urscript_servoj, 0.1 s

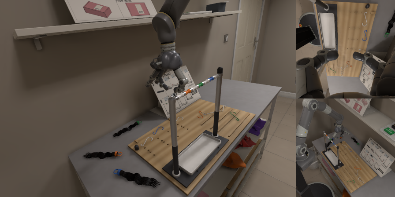R joints -2 31 -10 109 -6 49 -5, 570 -53 322, -2 0 -100, 94 -33 -1, 36, tips 0 -31 158, 30 125 157, 0 29 160, -30 124 157. Torso joints 990. Base. Camera 314 541 588, 49 -76 -42, -86 -49 -12
servoj([-0.0372, 0.5344, -0.1705, 1.8993, -0.0992, 0.8540, -0.0920])
rq_move(194)
set_thumb([0.000, -0.031, 0.158])
set_index([0.030, 0.125, 0.157])
set_middle([0.000, 0.029, 0.160])
set_ring([-0.030, 0.124, 0.157])
set_torso([0.990])
set_base([0.000, 0.000, 0.0000])

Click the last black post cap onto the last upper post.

servoj([-0.0535, 0.6802, -0.1459, 1.7960, -0.0544, 0.7862, -0.0477])
rq_move(195)
set_thumb([0.000, -0.031, 0.157])
set_base([0.000, 0.000, 0.0001])
